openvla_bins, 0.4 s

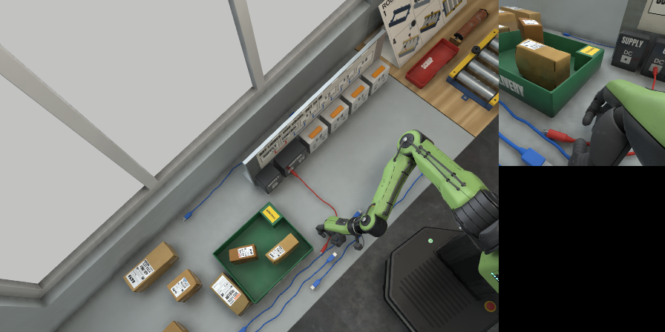R 285 268 1576, -12 64 76, -80 -51 31, 11, tips 17 28 106, 18 66 108, 7 44 74, -10 40 66. Base. Camera 1621, -15 -33 -93

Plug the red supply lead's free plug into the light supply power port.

128 128 128 132 123 113 31 128 128 128 128 128 128 128 128 128 128 128 128 128 128 128
